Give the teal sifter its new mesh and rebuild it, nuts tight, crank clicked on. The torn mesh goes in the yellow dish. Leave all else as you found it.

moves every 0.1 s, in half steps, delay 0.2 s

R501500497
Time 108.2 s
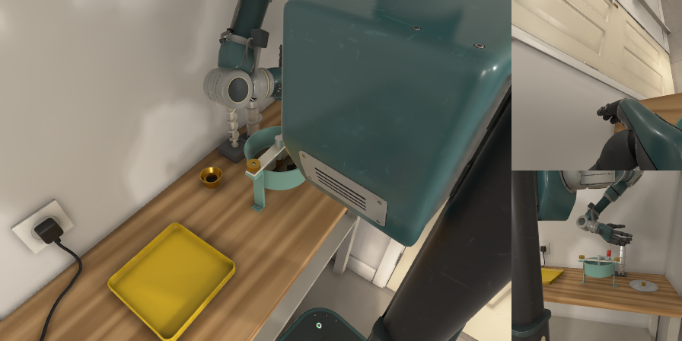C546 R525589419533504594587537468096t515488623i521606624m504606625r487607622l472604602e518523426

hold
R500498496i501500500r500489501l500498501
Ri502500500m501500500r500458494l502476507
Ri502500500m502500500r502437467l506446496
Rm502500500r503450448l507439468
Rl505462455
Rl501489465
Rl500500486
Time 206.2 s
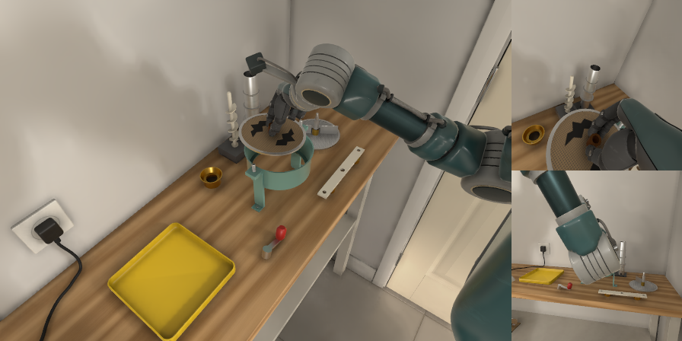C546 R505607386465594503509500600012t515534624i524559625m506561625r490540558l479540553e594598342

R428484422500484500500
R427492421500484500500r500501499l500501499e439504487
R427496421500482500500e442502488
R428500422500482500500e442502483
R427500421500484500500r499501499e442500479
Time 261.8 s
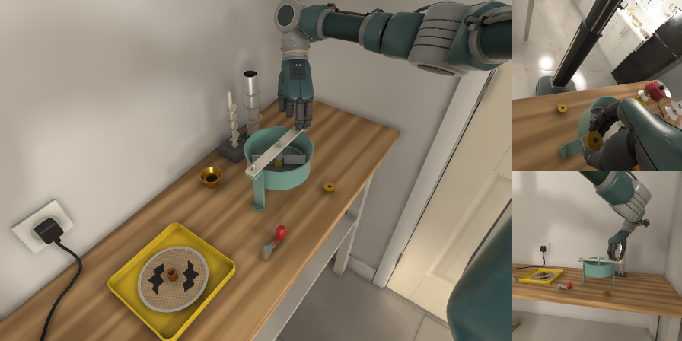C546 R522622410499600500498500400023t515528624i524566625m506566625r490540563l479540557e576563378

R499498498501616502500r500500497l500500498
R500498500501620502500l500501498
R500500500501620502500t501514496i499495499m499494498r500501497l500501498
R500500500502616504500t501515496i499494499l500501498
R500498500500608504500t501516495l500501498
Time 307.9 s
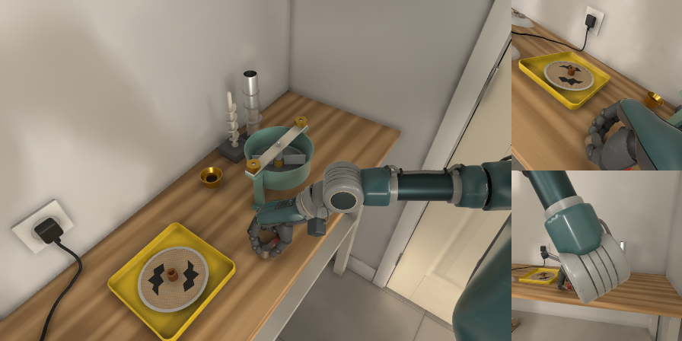C546 R500655344481595477409492541012t516535623i523562625m506562624r490540563l479540557e612597332

R501500497r500500497l500500498
R501494497
R499482498r500501497l500501498
R500448500504504498500
R498412501509508495500
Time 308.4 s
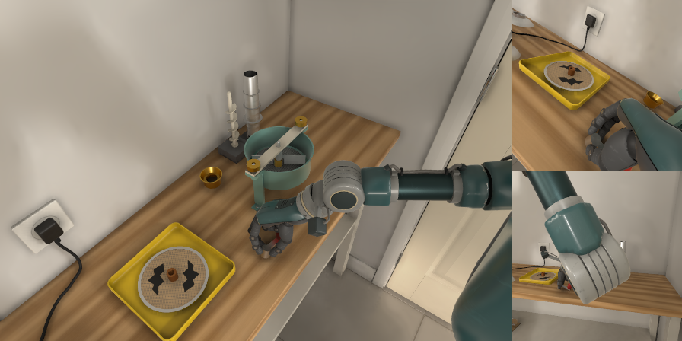C546 R500654344481595477409492541012t515535623i524561625m506561624r490540559l479540554e612597332

R500394504510510493500r500501499l500501498
R501390515509510491500
R502392530509510491500
R505400545509510491500r499501499
R510416562509510491500
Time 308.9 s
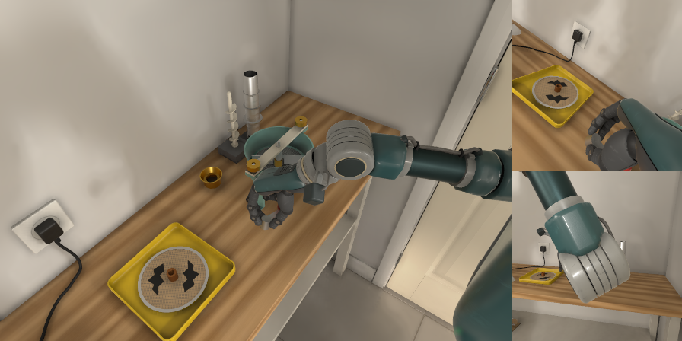C546 R501630347485598485412494547012t515534623i524561625m506561624r490542557l478542551e612597333

R513434581509510491500
R513460595509510491500
R515482603509510491500
R517492606509510491500
R517496602509510491500
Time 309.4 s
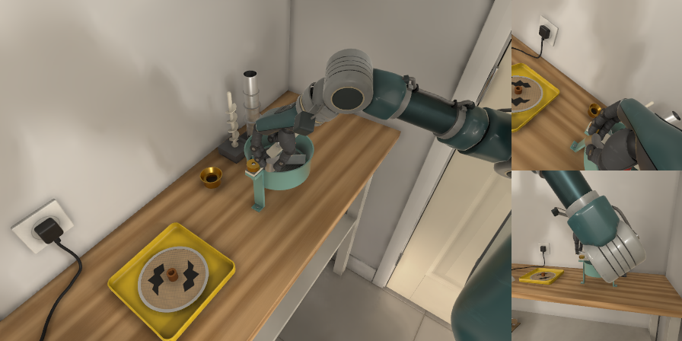C546 R505613369492599494417497555012t515534623i524561625m506561624r490542556l478542551e607593346

R512498579508510494500
R508498554504506495500
R506498529503504496500
R502498512t500515495i498493498m500492496r500501500
R502500504
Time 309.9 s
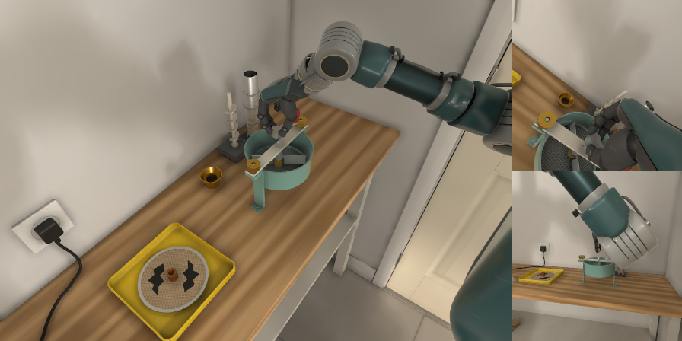C546 R508612391498600499421499561012t515534623i524561625m506561624r490542556l478542551e605587354

R500498500
R499498498502500499500
hold
hold
hold
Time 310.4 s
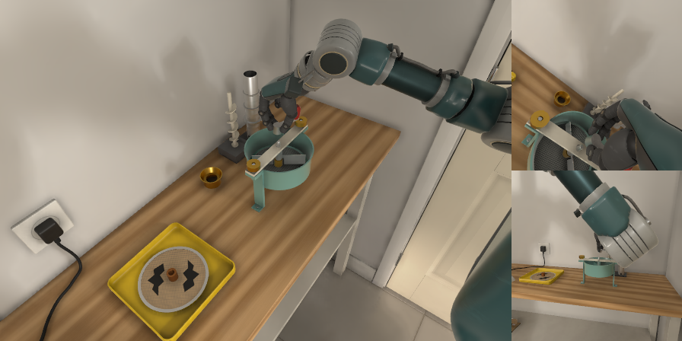C546 R509612393499600500421499562012t515534624i523561625m506561624r490543556l478542551e605587355

hold
R503512492504500498500
R502522487505500497500
R502522487505500497500
R503514492
R500510496502500499500
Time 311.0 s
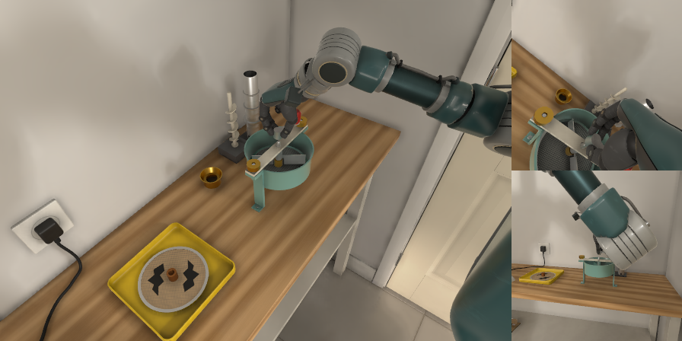C546 R509615392500600502421499562012t515534624i523561625m506561624r490543556l478542551e605588354

R500508500
R500508500
R500508500
R499506498
R501504497
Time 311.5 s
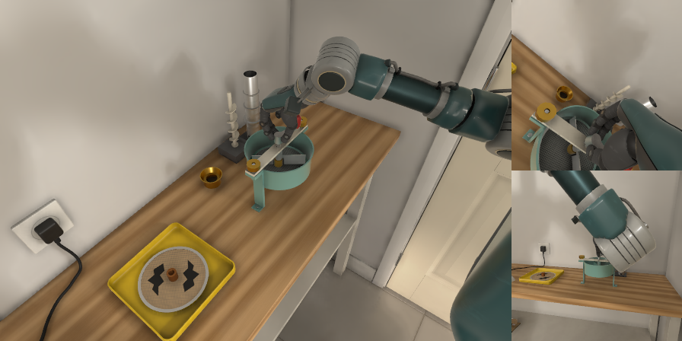C546 R509618392501600503421499562012t515534624i523561625m506561624r490543556l478542551e606588353

R500502496
hold
hold
hold
R499508498
R501514497
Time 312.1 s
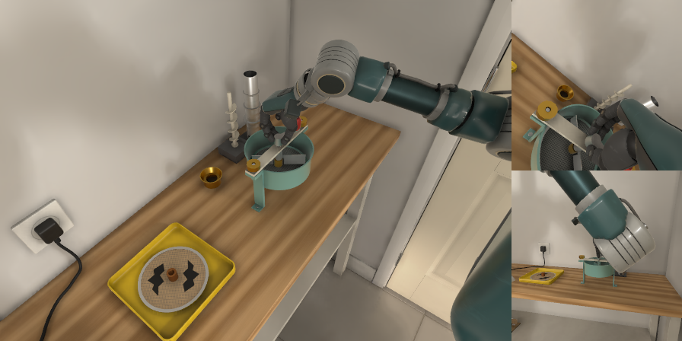C546 R509619392501600503421499562012t515534624i523561625m506561624r490543556l478542551e606589352

R500510496
hold
hold
hold
R501506497t500508498i500497499m500495498
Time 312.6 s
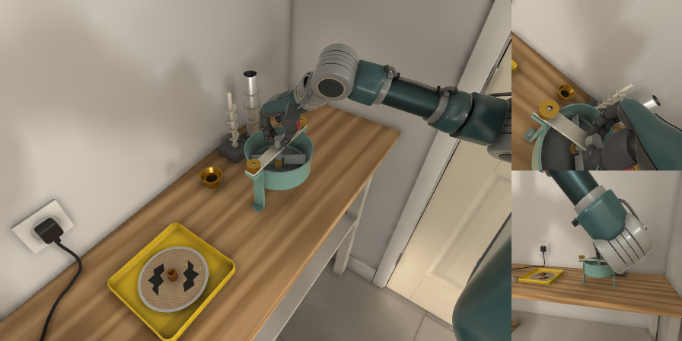C546 R509621392501600503421498562012t515534623i523561625m506561624r490543556l478542551e606589352

Rt500499500i500500501m500499500
Ri500501500m500501500
R501502497t500499500i500502500m500502500
R501498497t500498500i500503500m500503500
R501492497i500503500m500503500
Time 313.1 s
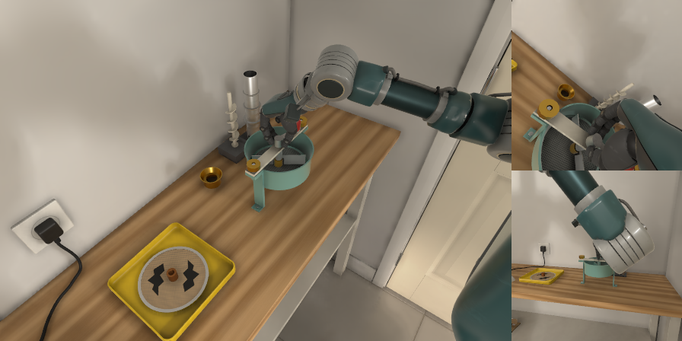C546 R509622392501600503421499562014t514533624i523562625m506562624r490543556l478542551e606589351

R500484500496500502500
R499474503493500504500t500497500r500498503l500499503
R501472502t501497500i500501500m500501501r500499503
R498474501
R486484507r500497504l501498503
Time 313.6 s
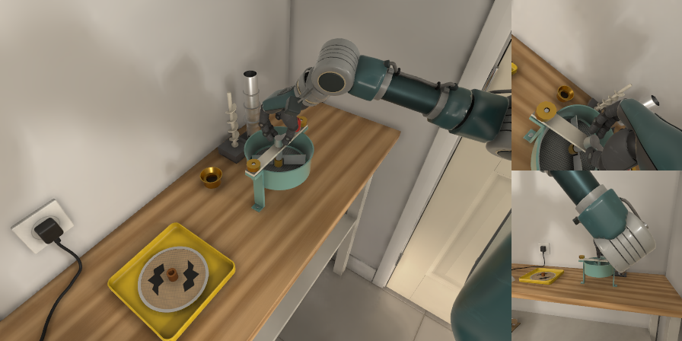C546 R509619392500600500421499562020t514530624i523565625m506565624r490543557l478542551e606588353

R474494516t500499500i500501500l501498503
R480508513m500501500r500498504l501500502
R493518504l500500502
R501522497
R503524494t500499501r500501502l501499503
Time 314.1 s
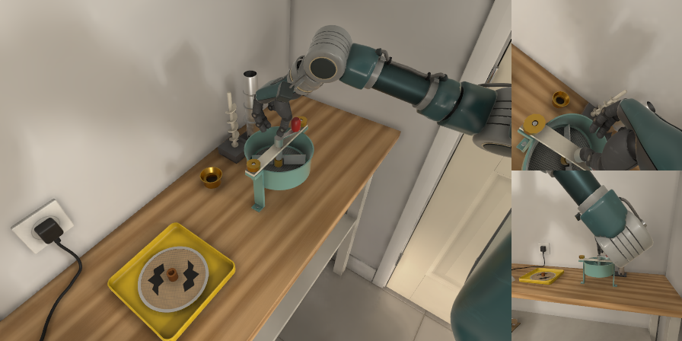C546 R505616395499600500421500562024t515528624i523566625m506566625r490539563l478539556e601588355

R502526495500500500500t500497501l501500502
R501522497t500496502
R501506497
R504490495t500495502r500500501
R515488485
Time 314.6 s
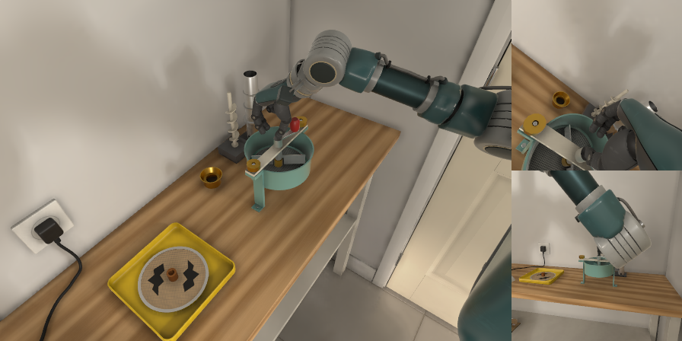C546 R505617395498600500421499562022t515530623i523566625m506567625r490540565l479539559e601588355

R526492475t500499500
R520506478t500501499
R509518491t500506499i500499500m500498500
R499524498t500506499i500493500m500496500
R497522499t500505500i500492500m500496500
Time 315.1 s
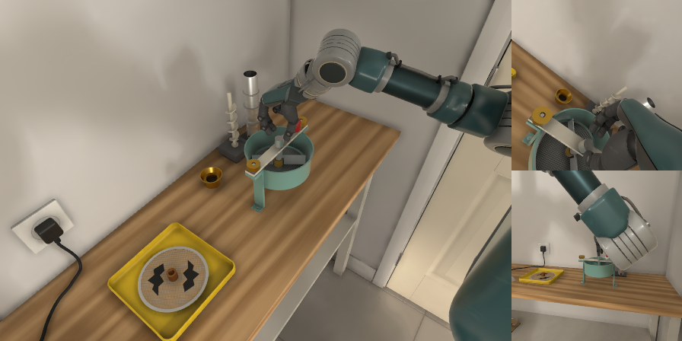C546 R509616392499600500421499562026t515526625i523566625m506567625r490540566l479539559e606588353

R500512496t500503500i500496500m500496500
R502504495t500498500i500501500m501496500
R501502497m501496500
Rt500503500i500498500m500500499
R499502498t501509498i499495499m499498498r500501498l500500499
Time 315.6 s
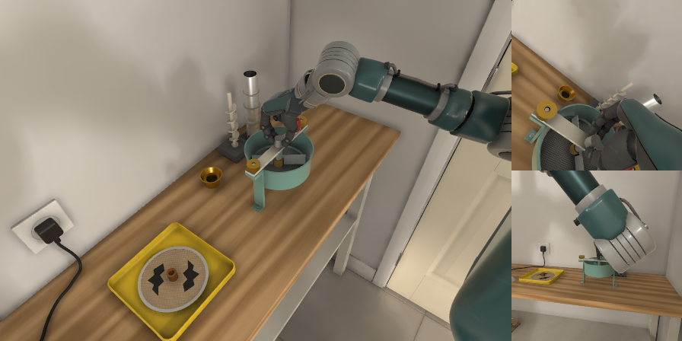C546 R509621392499600500421499562016t515531624i524561625m506562625r490540566l479539559e606589352

Rt501514496i499493498m499496498r500500497l500500497
R500494496t501511497m500497499r500500497
R501488497i499493498m500496499r500500497l501501497
R499488498r500500497
Rr500500497l501501498
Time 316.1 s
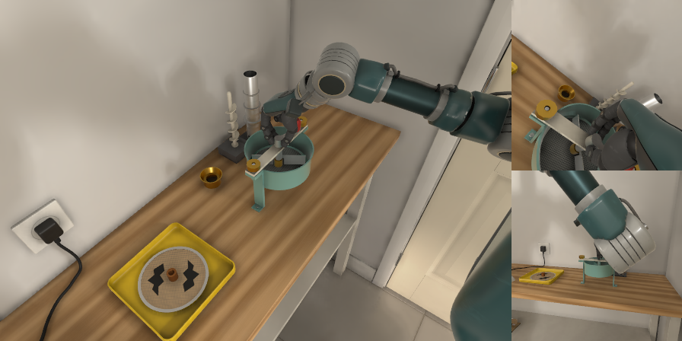C546 R509621392499600500421499562012t515533624i524560625m506560624r490540563l479539557e606589352

Rt500512497i499493498m500495498r500500497l500500498
Rt500513496l500500498
Rt500510497i499494498
R499498498t500503499i499498499m500499499r500500501l500500501
R499500498t500499500i500501500m500501500
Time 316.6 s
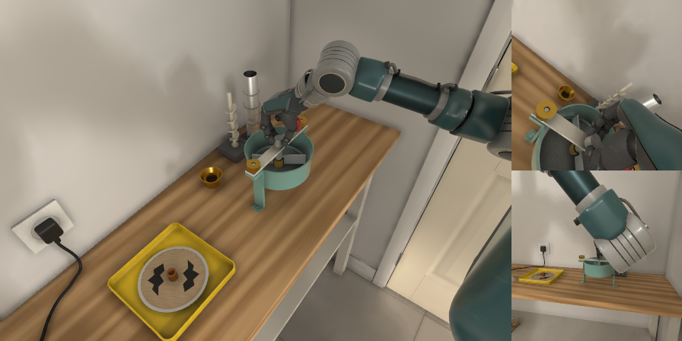C546 R509621392499600500421499562012t515533624i524560625m506560625r490540559l479540553e606589352

Rt500499500i500502500m500502500
R500494496t500498500i500502500m500502500
R500474496t500498500i500503500m500502500
R503454496503500501500i500502500
R505440493516500514500t500493500i500508500m500507500r500500502l501500501
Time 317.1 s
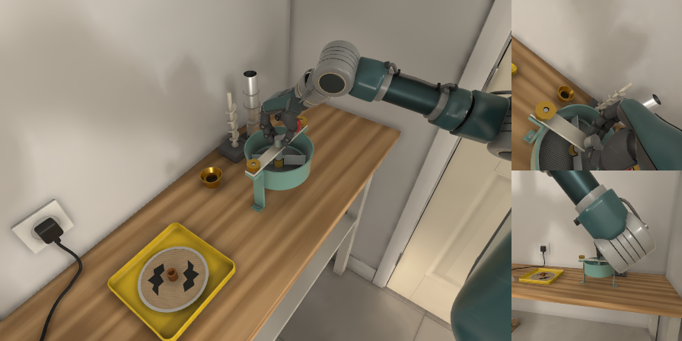C546 R509620393499600500421499562017t515530624i524562625m506562625r490540560l478540554e606589352

R508432485532502526500t500488500i500512500m500513500l500500502
R518434470540500533500t500487500i500514500m500514500r500500502
R528444458543498534500t500491500m500510500r500500502l500500502
R529468456535498529500r500500502
R524492460524498521500r500500502l500500502
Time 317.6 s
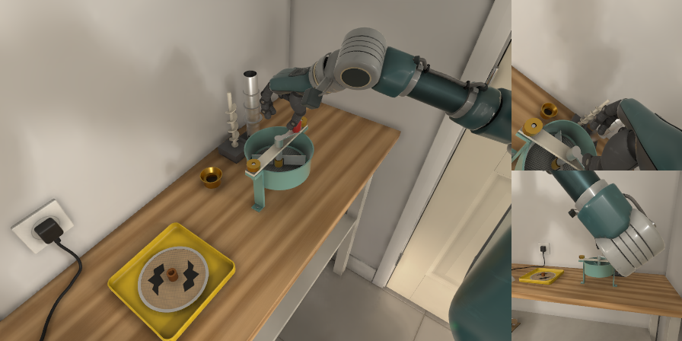C546 R511604391482596520424474560041t515519625i524575626m506575625r490540562l478540556e615588348

R514502475514500510500r500500502
Rr500500502
Rl500499501
Rl501499501
hold
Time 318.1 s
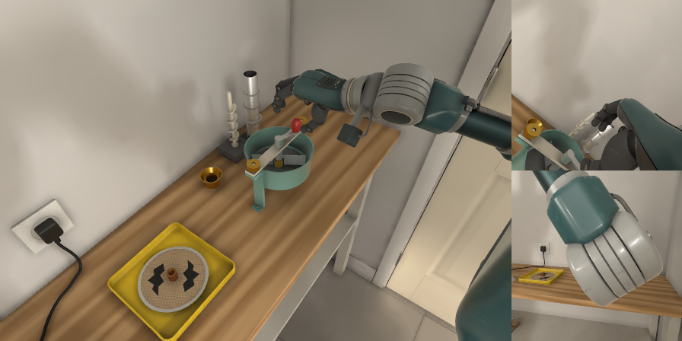C546 R516600384468586539430450552050t515514625i524579625m506579625r490540565l478540558e626590332

hold
R500500496
R500500496
R500500496
hold
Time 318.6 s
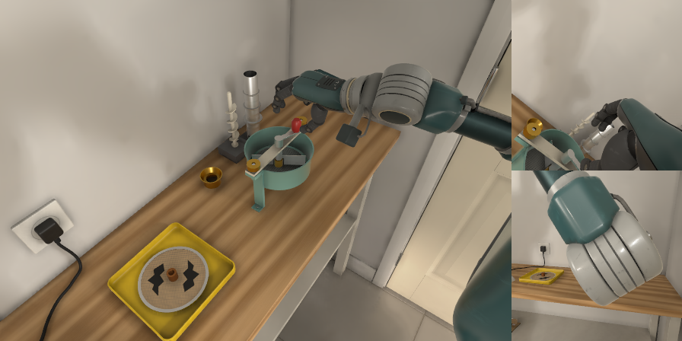C546 R516600385468586539430451552050t515514625i524579625m506579625r490540566l479539559e626590332

hold
hold
hold
hold
hold
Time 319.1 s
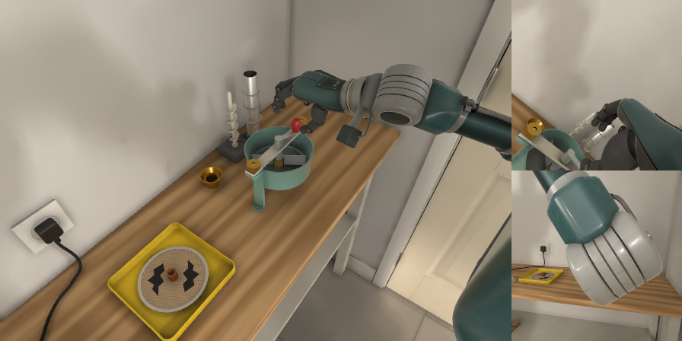C546 R516600384468586539430451552050t515514625i524579625m506579625r490540566l479539559e626590332

done
